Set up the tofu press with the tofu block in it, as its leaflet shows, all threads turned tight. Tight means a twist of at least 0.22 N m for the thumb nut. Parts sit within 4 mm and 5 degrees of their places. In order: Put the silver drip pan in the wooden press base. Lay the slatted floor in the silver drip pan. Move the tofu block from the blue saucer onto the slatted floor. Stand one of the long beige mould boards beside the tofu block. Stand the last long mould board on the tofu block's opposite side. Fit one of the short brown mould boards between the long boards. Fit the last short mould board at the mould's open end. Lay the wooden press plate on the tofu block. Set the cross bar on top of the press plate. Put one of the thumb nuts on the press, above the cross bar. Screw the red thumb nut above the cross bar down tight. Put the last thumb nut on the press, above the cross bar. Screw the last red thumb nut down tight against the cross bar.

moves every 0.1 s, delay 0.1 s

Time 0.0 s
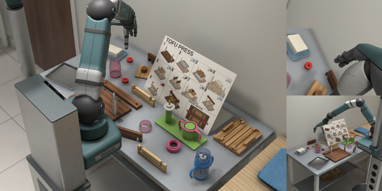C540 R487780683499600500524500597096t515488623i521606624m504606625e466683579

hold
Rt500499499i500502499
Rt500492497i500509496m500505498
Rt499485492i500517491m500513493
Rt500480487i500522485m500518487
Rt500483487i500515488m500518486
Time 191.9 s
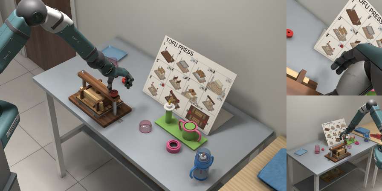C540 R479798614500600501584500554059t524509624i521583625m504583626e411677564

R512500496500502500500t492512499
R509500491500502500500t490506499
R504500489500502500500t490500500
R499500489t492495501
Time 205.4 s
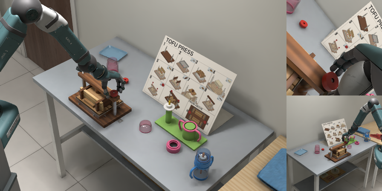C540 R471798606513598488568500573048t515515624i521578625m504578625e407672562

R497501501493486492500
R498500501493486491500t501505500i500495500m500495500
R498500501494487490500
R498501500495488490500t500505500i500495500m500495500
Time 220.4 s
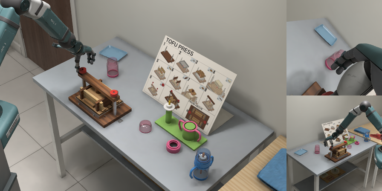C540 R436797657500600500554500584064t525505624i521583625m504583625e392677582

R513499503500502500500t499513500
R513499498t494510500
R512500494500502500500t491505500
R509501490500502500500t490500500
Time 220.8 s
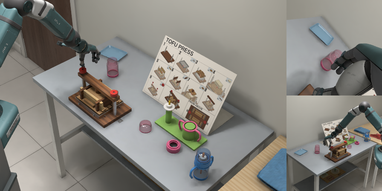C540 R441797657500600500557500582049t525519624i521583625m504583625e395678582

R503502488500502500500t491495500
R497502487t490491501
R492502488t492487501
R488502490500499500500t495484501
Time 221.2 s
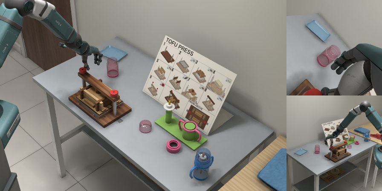C540 R442797652500600501559500581045t511523623i521583625m504583625e395677580

R485502495500498500500t501482501
R485501500500498500500t505482501
R486501506500498500500t510488501
R490500510500498500500t513496501
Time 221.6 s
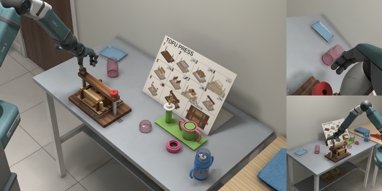C540 R435797652500600500556500583067t505501623i521583625m504583625e393676580

R497500513500498500500t514502501
R504500513t512506501
R508500512t507509500
R511500509501501500500t501512500
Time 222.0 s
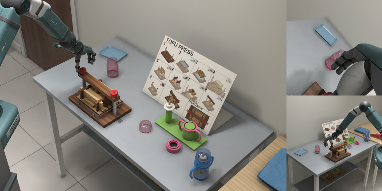C540 R435798656500600500554500584069t523499624i521583625m504583625e393677583

R513499504501502500500t498513500
R514500499500502500500t493511500
R512500494500502500500t490508501
R508501489500502500500t487503501
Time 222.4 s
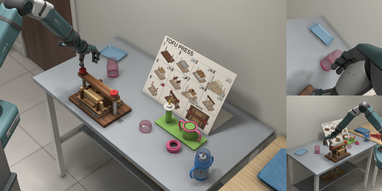C540 R441797657500600500557500582051t526517624i521583625m504583625e395679582

R502502487t487497501
R497502487t488492500
R492502488t492487500
R488502490t496485500
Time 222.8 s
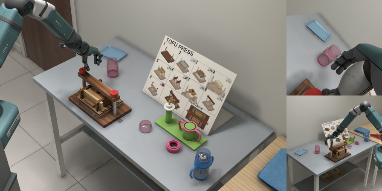C540 R441797652500600500558500581048t508520623i521583625m504583625e395677580

R486501495500498500500t501484501
R486501501t505485501
R487500507500498500500t509491501
R491500511500498500500t513497501
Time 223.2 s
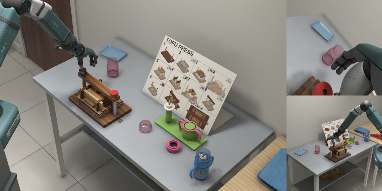C540 R436798652500600500556500583067t504501623i521583625m504583625e393676581

R497500513t514503501
R501500513501499500500t513508501
R494500506501498500500t507511501
R487499495t502512500
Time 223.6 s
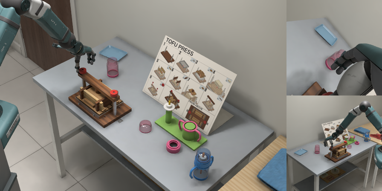C540 R433798656500600500554500584065t521504624i521583625m504583625e392677582

R492497480500501500500t498508500
R503496471500503500500t495503500
R506498479500503500500t495500500
hold
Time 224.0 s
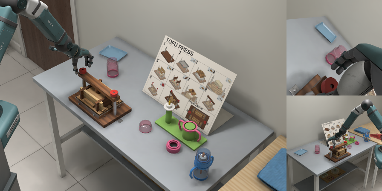C540 R433797646500600501556499583058t517511624i521583625m504583625e391673578

Rt498500500
Rt499500500
hold
R505502502500501500500
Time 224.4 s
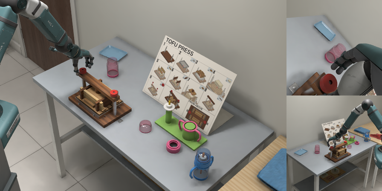C540 R433797646500600501556499583058t515510624i521583625m504583625e391673578

R509503505
R510503509
R507501513
R501500513500499500500
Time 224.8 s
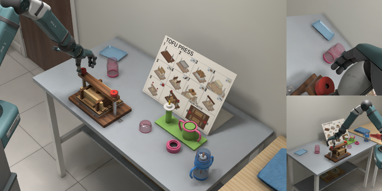C540 R436798650500600500557500582064t514505624i521583625m504583625e393675580

R496500512500498500500t501506500
R496500513501498500500t503510500
R499499514501498499500t504513500
R504499514t502515500
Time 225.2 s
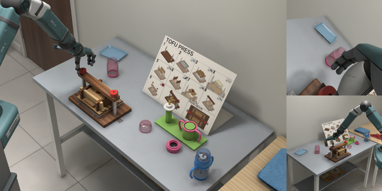C540 R434798654500600500554500584067t518501624i521583625m504583625e392676582

R508500513t498517500
R511500509501501500500t494517500
R512500503500502500500t492513500
R513500498t490508499
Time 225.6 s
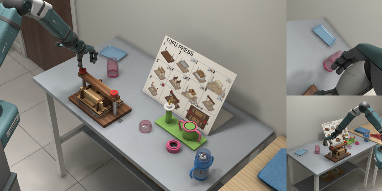C540 R438798658500600501556500583050t521518624i521583625m504583625e394679583

R510500494500502500500t490502500
R506501491t493497500
R503501490500501500500t495494500
R499500489t498492500
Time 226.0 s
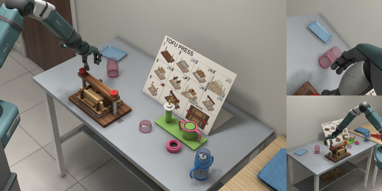C540 R442798654500600500558500581047t511521623i521583625m504583625e395678582

R496500489t500490500
R492500491t502488501
R489501494500499500500t505486501
R487501498t508487501
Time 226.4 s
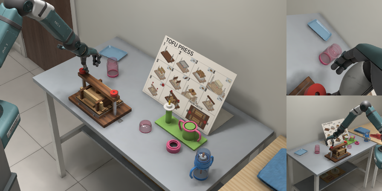C540 R440798651500600500558500582053t504515623i521583625m504583625e394676580

R487500502500498500500t511489501
R489500508500498500500t515495501
R493499511501498500500t515502501
R499499513t513506501
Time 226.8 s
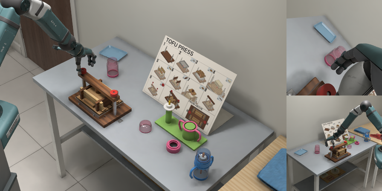C540 R434798653500600500555500584068t516500624i521583625m504583625e392676581

R501500512500499500500t507509500
R493500504500499500500t502511500
R486499494500499500500t499509500
R492497480500501500500t495504500
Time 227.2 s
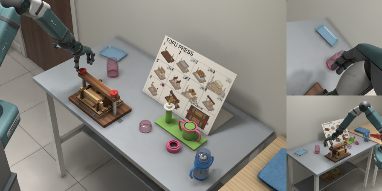C540 R432798654500600501553500585059t522510624i521583625m504583625e391676582

R503495471500504500500t493501500
R506497479
hold
R500500500
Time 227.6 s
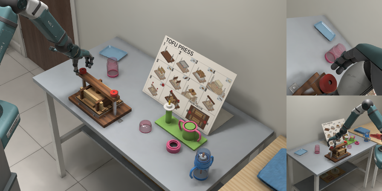C540 R433797646500600501556499583057t516511624i521583625m504583625e391673578

hold
R500500499500499499500t499505500i500495500m500495500
R499503500498494496500
R498505500495488493500t500504500
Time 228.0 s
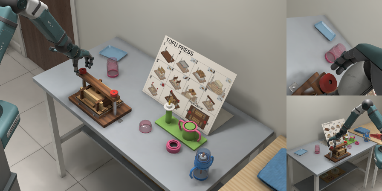C540 R433797646502600500553499585051t515514624i521579625m504580625e391673578

R497504500494485491500t501507500i500496500
R497502500495485490500t500499500i500500501
R498501500496485490500t500508500i500494500m500497500
R498500500496485490500t500498500i500501500m500499500
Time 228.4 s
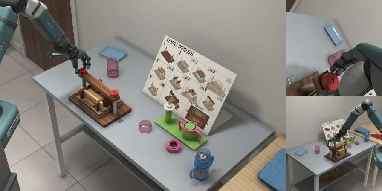C540 R432798646518598494533500595045t515518624i521577626m504578625e390673579

R497501500497485489500
R497501500498486488500
R497501499498486488500
R498501499498486488500t500505500i500495500m500496500
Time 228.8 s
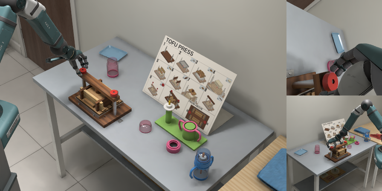C540 R432799646538592497508500600046t515516624i521578625m504577625e389673579

R498501499499487487500t500505500i500495500
R498501499500488487500i500495500m500496500
R498501499500493492500t500504500i500495500m500496500
R499500500500498498500i500495500m500496500
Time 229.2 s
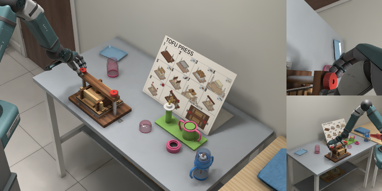C540 R432799646551586503494500600035t515522624i521571625m504572625e389673580

R501500501500505505500t500503500i500495500m500496500
R502499501500510511500t500504500i501500500m500496500
R502499501500512513500t500499500i500501500m500496500
R503499501501513512500m500496500
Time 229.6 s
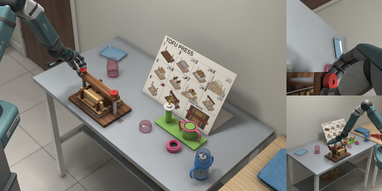C540 R432798646540592498506500600031t515523624i521570625m504568625e389673580

R503499500502514512500t500506499i500495499m500499500
R502499500502514512500t501518496i500488497m500496498
R502499500502514511500t502519495i500488497m500496498
R503499500503514510500t503519495i499488497m500494498
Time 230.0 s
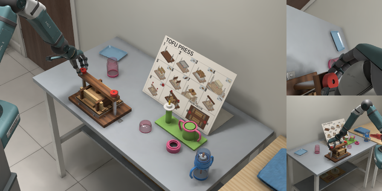C540 R432798646522597494527500596027t514526624i522567625m504567625e390673579

R503499500504514510500t503520495i499488497m500494498
R503499500504515510500t503521494i499486496m500493498
R503499500504515509500
R502499499505514509500
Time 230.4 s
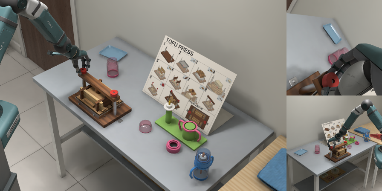C540 R432798646506600497547500588026t514526624i522567625m504566624e391673579

R502499499506515508500t504525492i499485495
R502499499506515508500t505527490i499483494m501492497
R502499499506515508500t505529490i498482494
R502499499507515508500
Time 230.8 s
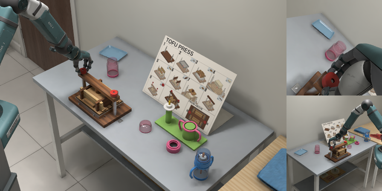C540 R432798646494600505565500576025t514526624i522566625m504566624e392673578

R502499498507514507500
R502500498508514507500t504522493i499487496m500494498
R502500498509515507500t502508499i500495499m500498500
R502500498508513506500t501499500i500501500m500501500
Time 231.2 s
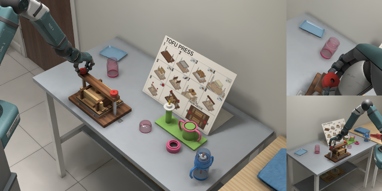C540 R432798646485597519580500560026t513525624i521567625m504566624e393673578

R501500498505508504500t501497500i500503500m500503500
R500500499501502501500t501496500i500505500m500505500
R500500500497495497500t502490500i500511500m500512501
R500500501493489495500t502492500i500509500m500508501
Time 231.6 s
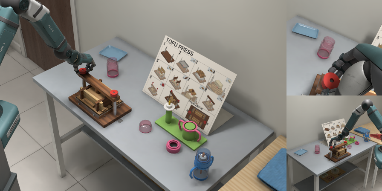C540 R433798646485596522582500557038t514520624i522573625m504573625e393673578

R499500502491486494500t501495500i500505500
R499500502491485493500t501499500
R499499502492485492500
R498499501493485492500t500501500
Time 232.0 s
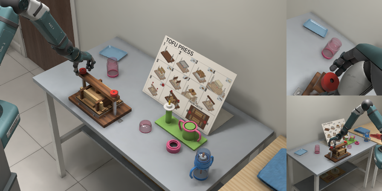C540 R433798646493600506566500575048t515515624i522578625m504577625e392673578

R498500501494485492500
R498500501494485492500
R498500501494485492500
R498500501495485491500
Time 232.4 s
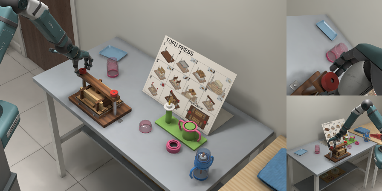C540 R432798646504600497550500587047t515516624i522578625m504577625e391673578

R498500501496486491500
R497501501496486490500
R497501500496486490500
R497501500497486490500
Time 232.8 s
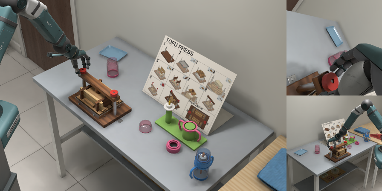C540 R432798646520598494529500596047t515516624i522578625m504577625e390673579

R498500500497486489500
R498500499498486488500
R498501499499487488500
R497502499499487488500t500505500i500495500m500495500
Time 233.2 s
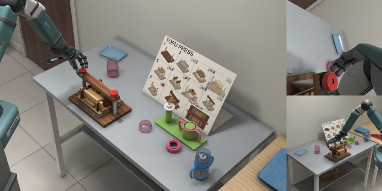C540 R432798646540592498507499600047t515516624i522578625m504577625e389673580

R498501499499487487500
R498501499500489488500t500505500i500495500m500495500
R498501499500493492500t500504500i500495500m500495500
Rt500504500i500495500m500495500
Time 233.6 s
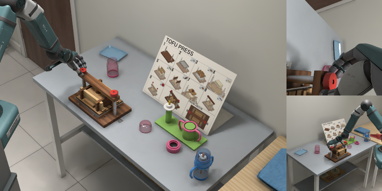C540 R431799646553585504493500600034t515522624i522571625m504570625e389674580

R500500500t500504500i500495500m500495500
Rt500504500i500499500m500495500
Rt500501500i499498500m501500500
Rt500507498i499494498m500498499
Rt501508498
Rt501510498i500492498m500496499
R501500500500501501500t501510498m500496499
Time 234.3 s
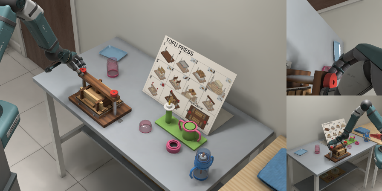C540 R431799646552585504493500600029t515524624i521569625m504567625e389674580

R502500500500505506500t501511498i500491499
R502499500500510511500t501512497i500491498
R503499501500512513500t501513497m500496499
R504499501500513513500t501514497m500495499
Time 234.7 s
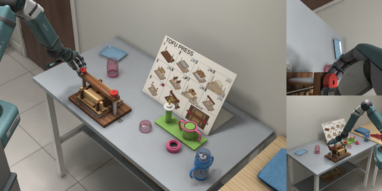C540 R431798646541591498505499600028t514524624i522567625m504567625e389673580

R504499500501514512500t502515497i499492498m500495498
R504499500502514511500t503516496i499492498m501494498
R504499500503514511500
R504499499503515511500t505518496i499491498m501493498
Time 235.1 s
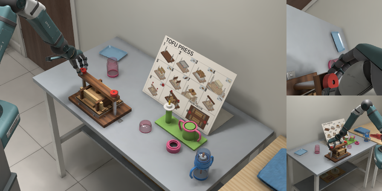C540 R432798646523597494525500597027t512525624i522566625m504567625e390673579

R504499499503515510500t506519495m500493498
R504499499504515510500t506520495i499490498
R503499499505515509500t507520494i499489496m500492497
R503500499505515509500t507521494
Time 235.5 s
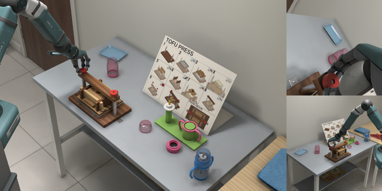C540 R432798646507600497546500589026t512526624i522565625m504567625e391673579

R504500498505515509500t508522493i498488496m500491497
R504499498506515509500t509524493
R504499498507516508500
R504500497507516508500t510525492i499486496
